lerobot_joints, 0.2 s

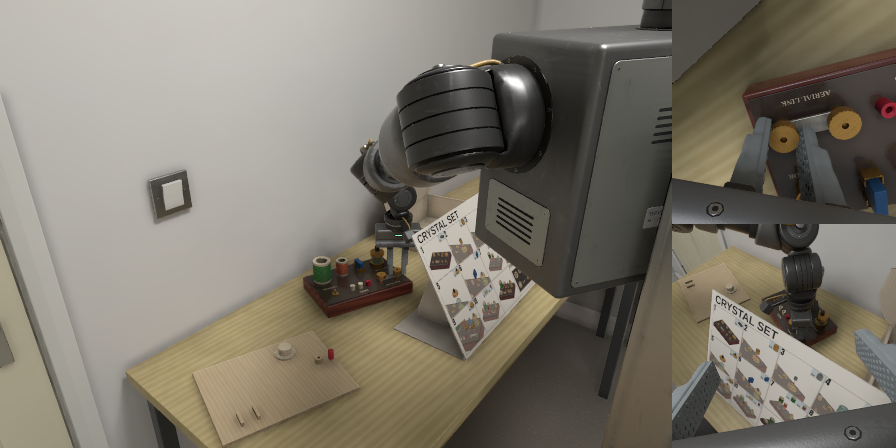R joints 53 52 -38 123 -64 5 -111, 493 -161 401, 25 80 -54, 97 -21 14, 110. L joints 61 -5 -55 21 -70 -43 81, 609 83 65, 0 0 -100, 32 95 0, 22. Torso joints 890. Base. Camera -420 532 709, 87 -25 -42, -29 -96 -3
{"right_j1.pos": 53.2, "right_j2.pos": 51.8, "right_j3.pos": -37.6, "right_j4.pos": 122.8, "right_j5.pos": -63.6, "right_j6.pos": 4.7, "right_j7.pos": -110.9, "right_grip.pos": 100, "left_j1.pos": 61.1, "left_j2.pos": -5.2, "left_j3.pos": -55.1, "left_j4.pos": 21.4, "left_j5.pos": -69.9, "left_j6.pos": -42.6, "left_j7.pos": 81.0, "left_grip.pos": 20, "t1.pos": 890.2, "forward.pos": 0.0, "left.pos": 0.0, "turn_left.pos": 0.0}

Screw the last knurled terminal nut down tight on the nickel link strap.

{"right_j1.pos": 53.2, "right_j2.pos": 51.8, "right_j3.pos": -37.6, "right_j4.pos": 122.7, "right_j5.pos": -63.6, "right_j6.pos": 4.7, "right_j7.pos": -111.0, "right_grip.pos": 100, "left_j1.pos": 61.9, "left_j2.pos": -5.6, "left_j3.pos": -58.5, "left_j4.pos": 20.5, "left_j5.pos": -70.0, "left_j6.pos": -39.4, "left_j7.pos": 65.5, "left_grip.pos": 19, "t1.pos": 890.1, "forward.pos": 0.1, "left.pos": 0.0, "turn_left.pos": 0.0}
